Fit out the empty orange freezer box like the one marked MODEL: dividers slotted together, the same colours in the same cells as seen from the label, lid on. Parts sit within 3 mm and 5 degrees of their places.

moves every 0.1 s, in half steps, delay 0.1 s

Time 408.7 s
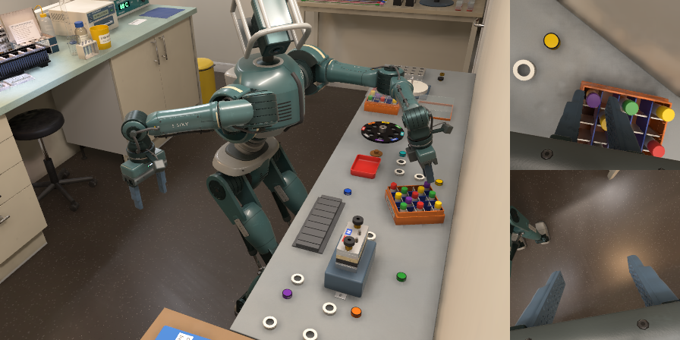C534 R421685499500600500441500419070e497627508 L624707545532595499499499400026e607659621

R500500500500500500460 L505446518503512506500
R500500500500500500460 L511466532504518507474
R500500500500500500460 L515484542505524510500e524488545
R500500500500500500466 L517496549505528513500
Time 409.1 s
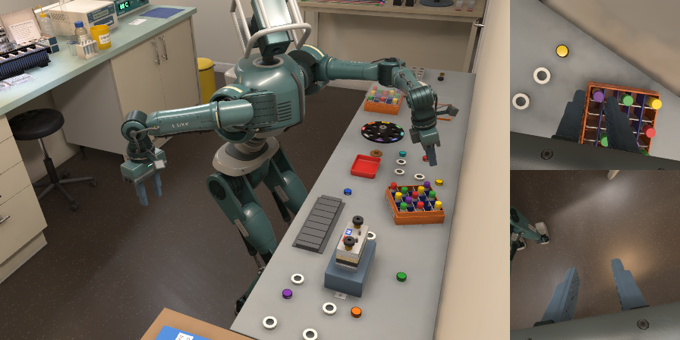C534 R421685499500600500441500419034e497627508 L625695549529596498491501400020e609654625

L519498553505532513500
L517500555505532513500
L517502555507532513500
R500500500 L519500553507532513500
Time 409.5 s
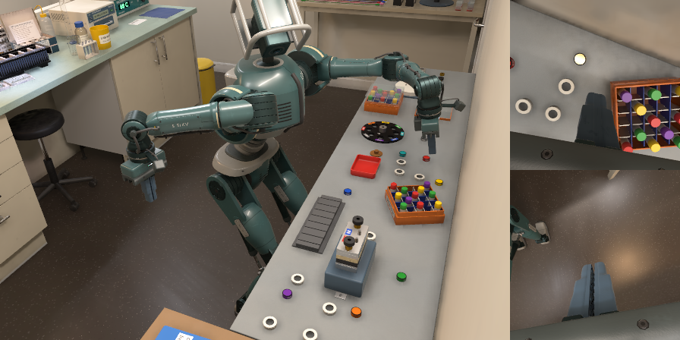C534 R421685499500600500441500419000e497627508 L629695561519598496468502405000e615654637

L519500556505530513500
L519500556505530513500
L519500556507532513500
L516500550507530513500
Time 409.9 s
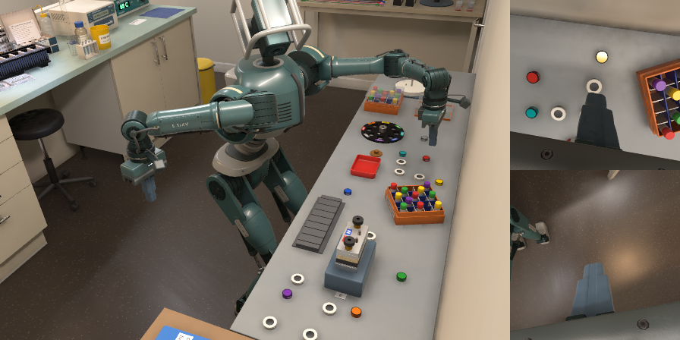C534 R421685499500600500441500419000e497627508 L633695573510599496446502416000e618656648

L516500545505526510500
L512500536503520508500
L508500524503514506500e502494516
L505500513503508503500
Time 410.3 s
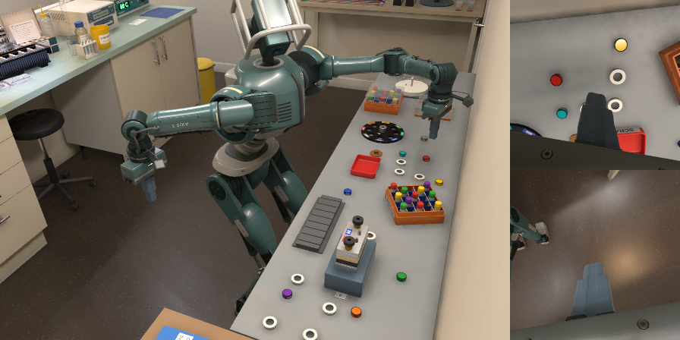C534 R421685499500600500441500419000e497627508 L636695583501600499430500428000e620657655

hold
hold
hold
R499500501
R492498503502500504500
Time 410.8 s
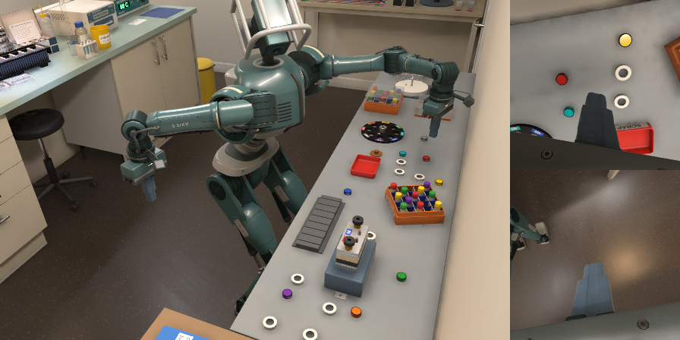C534 R421685499500600500441500419000e497627508 L637695584500600500428500431000e620656656

R476494508503500511500
R461490513505500518500
R444484519507500528500
R430472525510500536500
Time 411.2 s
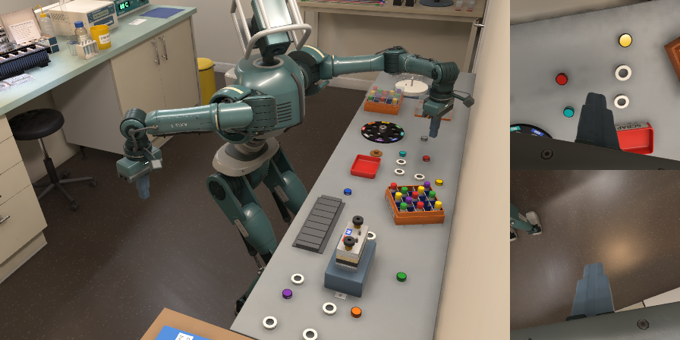C534 R415683501490599503441496419000e497629507 L637695584500600500428500431000e620656656

R416458531514500543500
R408444537517498549500
R402424540522496556500
R404400538526494563500
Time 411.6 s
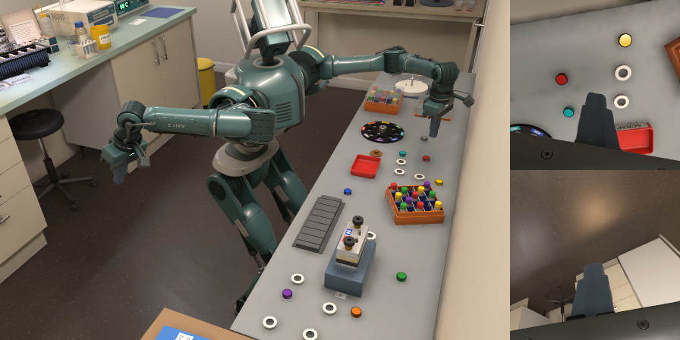C534 R396673509457589513445485417000e495635504 L637695584500600500428500431000e620656656

R412376535529492568500
R423356526532488571500
R440338515535486571500
R462322497538484574500
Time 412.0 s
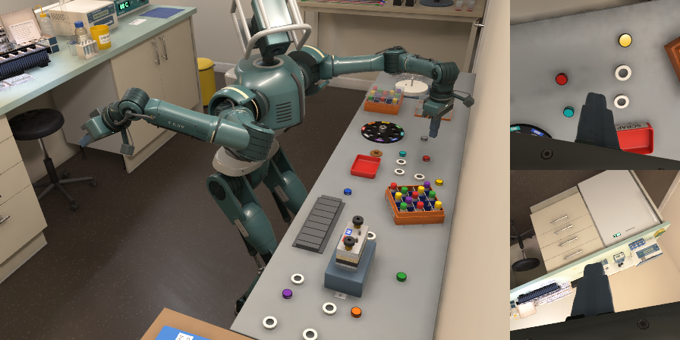C534 R378644515418552524461481410000e493644500 L637695584500600500428500431000e620656656

R485316478542482575500e495542490
R509316459542480575500e498536493
R532324442542480572500e501528496
R553334432540480571500e507520498
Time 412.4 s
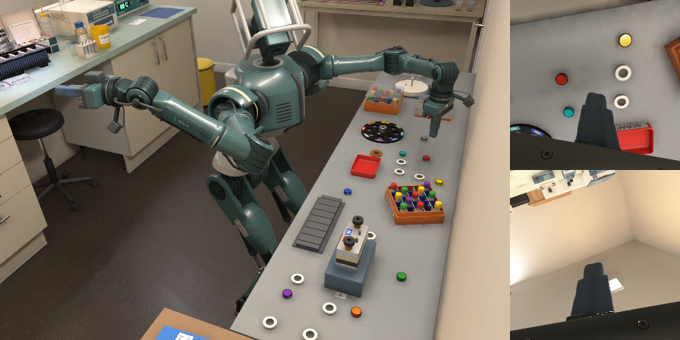C534 R376604509402494519482494402000e492651498 L637695584500600500428500431000e620657656

R571350427536482572500e517512502
R584368431530488570500e516504504
R592386441523494566500
R592404455513498562500e523488508
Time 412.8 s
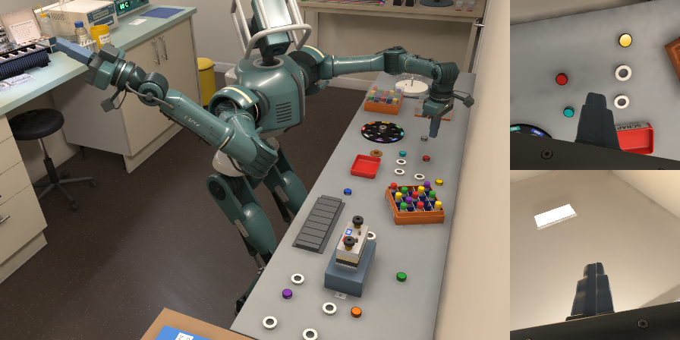C534 R392573495418443501489513401000e494654498 L637695584500600500428500431000e620657656

R587424475503504555500e526480511
R578442499492512547500e524474512
R568458518481518540500e517472511
R556478536474524531500e516468512
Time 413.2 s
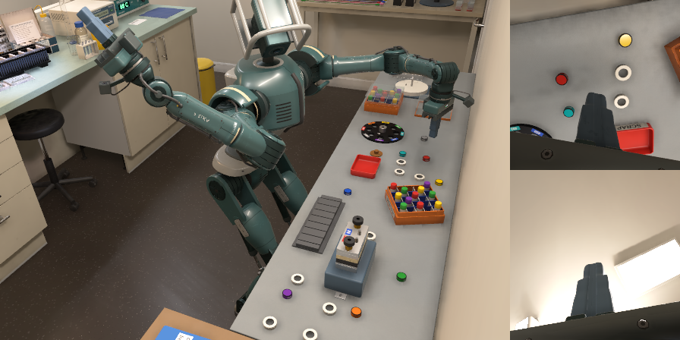C534 R410558491446416506479506402000e499650500 L637695584500600500428500431000e620657655

R544496552468528519500
R534512563463532507500
R525528567459536497500
R519542567457536487500
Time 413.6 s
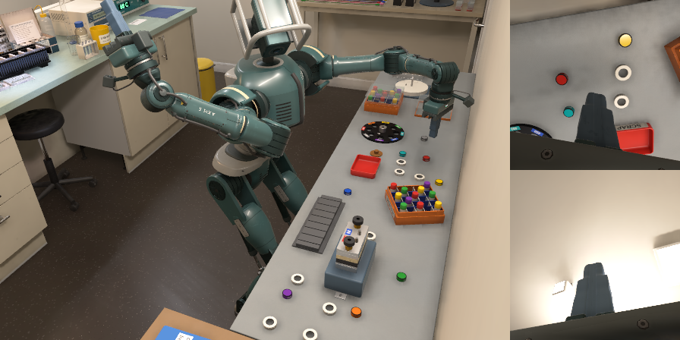C534 R419558503460417538459479411000e503644503 L637695584500600500428500431000e620656655

R516554565458536477500
R513562559458534469500
R513568551459532464500
R514572541463528460500
